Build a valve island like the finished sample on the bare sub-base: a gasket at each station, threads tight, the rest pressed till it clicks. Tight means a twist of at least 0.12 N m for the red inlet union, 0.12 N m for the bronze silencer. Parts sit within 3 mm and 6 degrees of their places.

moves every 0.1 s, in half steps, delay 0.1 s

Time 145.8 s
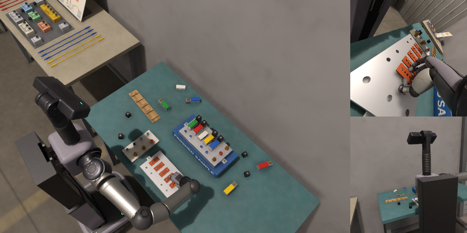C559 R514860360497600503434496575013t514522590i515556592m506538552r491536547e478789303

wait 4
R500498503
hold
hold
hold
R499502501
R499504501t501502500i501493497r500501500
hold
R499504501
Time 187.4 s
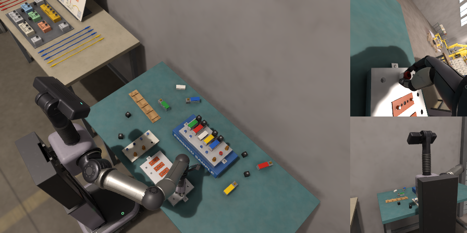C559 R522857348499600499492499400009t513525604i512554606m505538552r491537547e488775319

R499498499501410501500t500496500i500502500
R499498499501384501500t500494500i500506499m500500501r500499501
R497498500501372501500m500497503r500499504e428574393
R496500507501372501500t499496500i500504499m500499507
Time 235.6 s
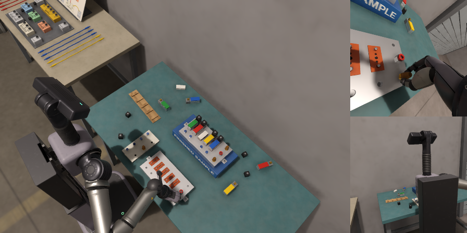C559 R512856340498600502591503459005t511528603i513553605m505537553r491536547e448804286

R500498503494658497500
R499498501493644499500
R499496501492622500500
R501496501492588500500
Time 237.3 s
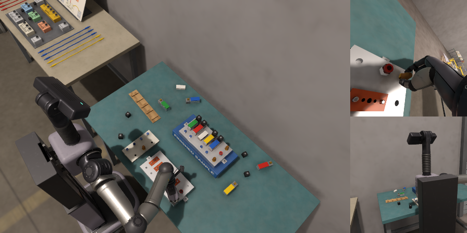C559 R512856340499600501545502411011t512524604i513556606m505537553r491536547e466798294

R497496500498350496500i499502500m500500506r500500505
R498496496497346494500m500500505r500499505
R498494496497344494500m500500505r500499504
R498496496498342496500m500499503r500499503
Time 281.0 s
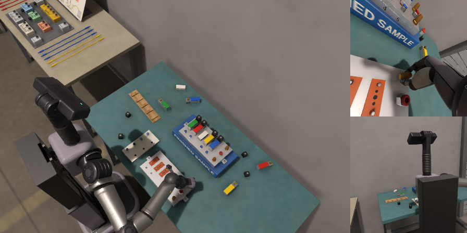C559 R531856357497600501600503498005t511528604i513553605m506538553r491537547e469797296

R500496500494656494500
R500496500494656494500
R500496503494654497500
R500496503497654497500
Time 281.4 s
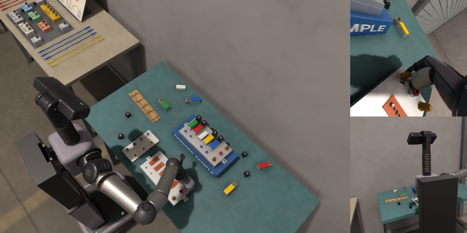C559 R531856356499600502575502434005t513527604i513552605m506538553r491537547e483779310

R500496503497648500500
R499496504497630500500
R499498504497602500500t505518494i503485494
R499496504497564500500
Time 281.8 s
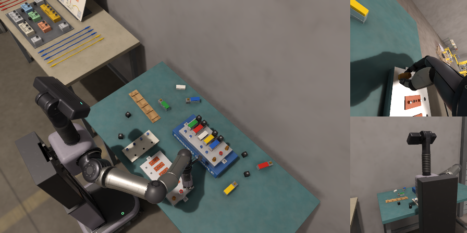C559 R531856356500600501500501400006t512526604i513551605m506538553r491537547e492775329

hold
R500496503
R500498503500504500500
hold
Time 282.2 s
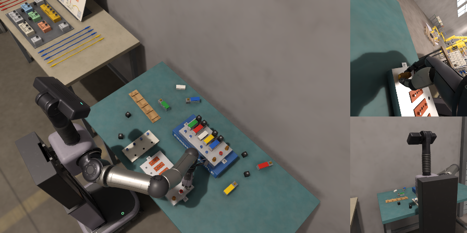C559 R530856357500600500479500402005t513527604i514552605m506538553r491537547e493775331

hold
R501496501500494500500t503511496i501489496
R501496501500484500500t501503499i500497499e498506490
R501496501499464499500t500499500i500501500
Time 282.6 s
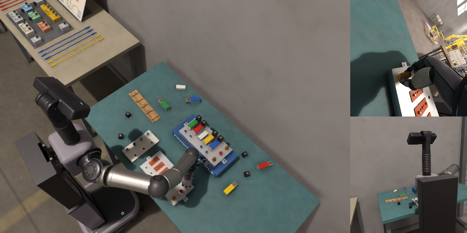C559 R530856357500600500478501402005t513527604i514552605m506538553r491537547e493775331

R500498500499442499500t500497500i500502500
R500498500499410499500t500496500i501503500
R497498500500382500500t500495500i500504500m500500501r500500501
R497498500500362500500t500496500m500499504r500499504e460506412
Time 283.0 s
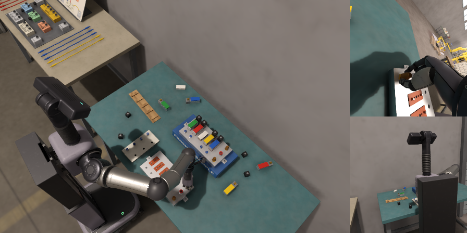C559 R531856357501600500510500401010t513524604i514555605m506538553r491537547e491774325

R496498502500354500500i499502500m500498506r500497505
R496498502499354499500i499501500m500499506r500498506
R496498504499356499500m500500505r500499505
R495500509499360499500m500501504r500500503e385658365
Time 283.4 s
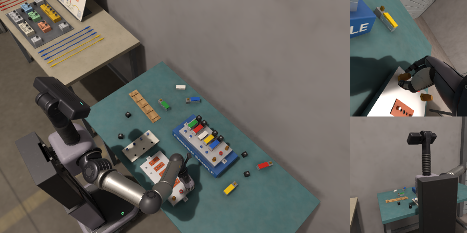C559 R531856356500600501575501434014t512521604i513558605m506536559r491534553e481780308

R495500511500362497500m500500502r500500502e376674392
R497500506500362497500m500500501e378654422
R500498497498358496500
R501498493498358496500
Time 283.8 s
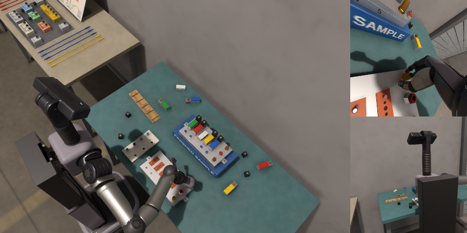C559 R530856358498600501600502501015t512520604i513558605m506536562r491534555e464803294

R503496494500360494500e461500477
R504496496503364494500
R504494498503366494500
R504494501501366496500
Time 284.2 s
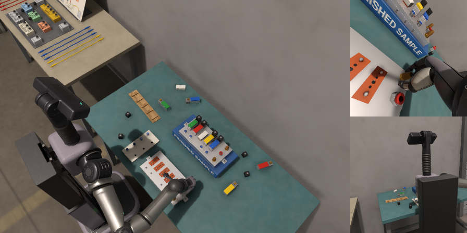C559 R530856357498600499574502567015t512520604i513558605m506536562r491534555e460802291

R502496504503362497500
R502496504501356499500
R500494503503350500500
R501492501504348498500m499501501
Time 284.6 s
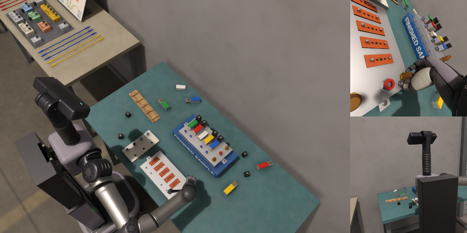C559 R530856356499600498521502598015t512520604i513558605m506536561r491534555e468797295

R502492504504348498500e609416623
R502494507506348500500
R500496511504348501500m500500501
R499498510503346503500
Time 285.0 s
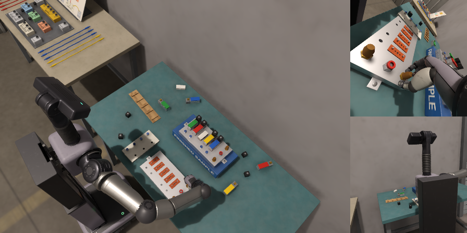C559 R531856355501600498446502584015t512520604i513559605m505537562r491534555e484782311

R497498509501346501500e551500612
R497498506501350501500e536502593
R497496503500366500500
R497496500499390501500
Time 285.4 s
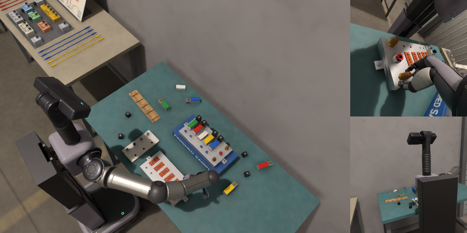C559 R531856357501600500402501520015t512520604i513559605m505537563r491534555e493781328

R497498500499426501500
hold
R499498501500482500500
hold
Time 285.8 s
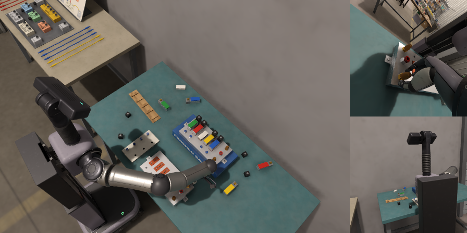C559 R531856357500600500404500472015t512520604i513559605m505537563r491534555e495780335

hold
hold
R497498500t500502501i499496500
Rt500504501i500495500
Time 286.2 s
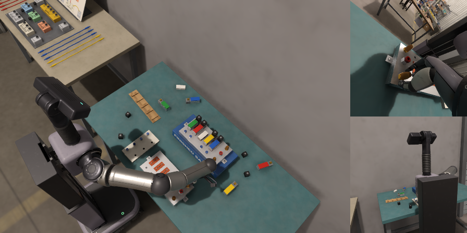C559 R531856357500600500405500469015t512520604i513559605m505537563r491534555e495780335

Rt500504500i500494500
Rt500506500i500494500
Rt500506500i500494500
Rt500505500i500499500
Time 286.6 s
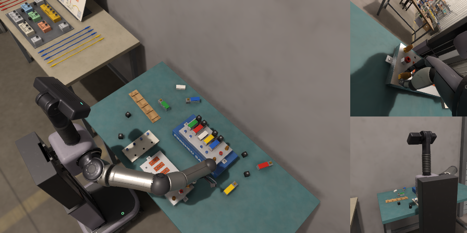C559 R531856357500600500405500470007t512525605i513553606m505537563r491534555e495780335

Rt500503499i501494498m500500499
Rt501510496i502487495m500500498r500500498
Rt502516494i504480493m500500497
Rt502518493i504480492r500500497
R499498501500502500500m500500497
R500498500500520500500m500500497r500500498
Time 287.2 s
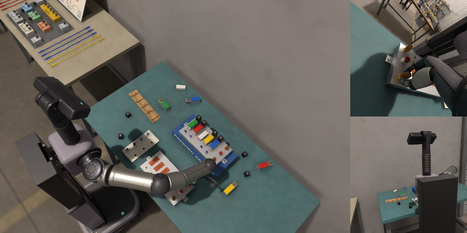C559 R531856357500600500405500470005t512527604i517551606m505537560r491534553e495780335

R500498500500546500500t504517494i498481492r500500498
R499498499500580500500t506517494m500500497r500500498
R499498501500610500500t507515495i498483493r500500498
R499498501500630500500t506517494m500500498r500500498
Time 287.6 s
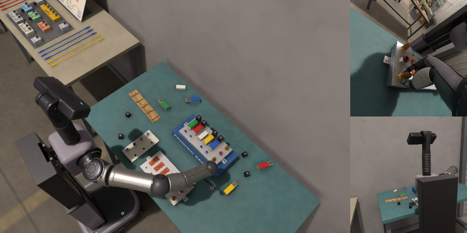C559 R531856357500600500400500494005t511527604i513551605m505537557r491534551e494781331

R499498501500640500500t505515495i503484495m500500498r500501498
R500498500500644500500t503517494i503482494m500500498r500501498
R499498499500646500500t503518494i503481493m500500498r500501498e438518380
R497498500501646501500m500501498
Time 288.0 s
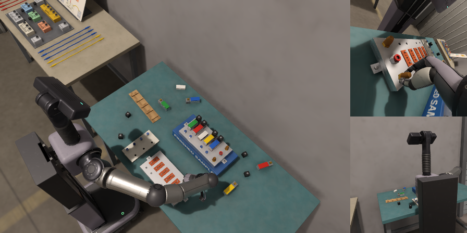C559 R531856357501600499420501560005t513527604i513552606m505537554r491535548e488781318

R497498500503646500500r500501499
R499500501503646500500
R497500503504644498500
R497500503504644498500
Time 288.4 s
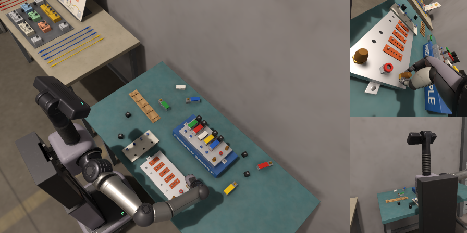C559 R531856356500600498474502597005t513528604i513553606m505538553r491536547e478787303

R497498503503642497500
R499498501503638497500
R499498501503632497500
R499498501503622497500e467522485
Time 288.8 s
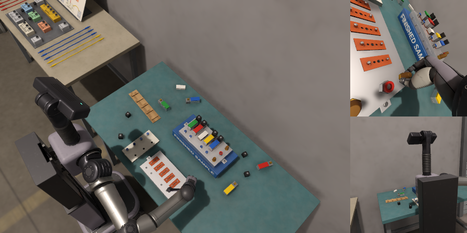C559 R531856356499600499554502584005t513528604i513552606m505538553r491536547e462800292

R499498504503608497500
R500498503501582496500
R500498503501552496500
hold
